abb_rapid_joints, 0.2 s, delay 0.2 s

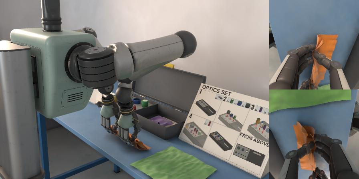R joints 101 13 -124 129 -62 -20 26, 368 -76 45, 17 -1 -98, -98 8 -18, 0, tips 0 -7 142, 23 7 145, 0 10 146, -23 6 145. L joints 95 18 -118 126 -68 -22 11, 383 68 44, 18 -2 -98, 98 -8 18, 0, tips 0 7 143, 23 -5 145, 0 -11 147, -23 -6 145. Torso joints 791. Base. Camera -415 -899 647, 66 69 -30, 72 -69 2
T_ROB_R: MoveAbsJ [100.9,12.8,-124.4,128.9,-62.5,-19.9,25.5], vmax, fine, tool0;
T_ROB_R: g_MoveTo 0.0;
T_ROB_R: Set_thumb [0.0,-7.2,142.2];
T_ROB_R: Set_index [23.0,7.2,144.9];
T_ROB_R: Set_middle [0.0,10.3,146.0];
T_ROB_R: Set_ring [-23.0,6.5,144.7];
T_ROB_L: MoveAbsJ [94.5,18.1,-117.5,126.4,-67.5,-22.1,10.8], vmax, fine, tool0;
T_ROB_L: g_MoveTo 0.0;
T_ROB_L: Set_thumb [0.0,6.9,142.7];
T_ROB_L: Set_index [23.0,-5.0,144.6];
T_ROB_L: Set_middle [0.0,-10.8,146.7];
T_ROB_L: Set_ring [-23.0,-5.6,144.7];
Set_torso [791.2];
Set_base [0.0,0.0,0.0];

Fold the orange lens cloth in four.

T_ROB_R: MoveAbsJ [97.6,7.1,-126.5,131.6,-65.5,-28.0,34.8], vmax, fine, tool0;
T_ROB_R: Set_thumb [0.0,-2.6,139.9];
T_ROB_R: Set_index [23.0,5.2,144.0];
T_ROB_R: Set_middle [0.0,4.7,143.9];
T_ROB_R: Set_ring [-23.0,4.8,143.9];
T_ROB_L: MoveAbsJ [92.2,14.9,-120.9,130.0,-68.3,-30.3,17.6], vmax, fine, tool0;
T_ROB_L: Set_thumb [0.0,1.1,140.3];
T_ROB_L: Set_index [23.0,-3.7,144.1];
T_ROB_L: Set_middle [0.0,-2.8,143.7];
T_ROB_L: Set_ring [-23.0,-3.4,143.8];
Set_base [0.0,0.2,0.0];
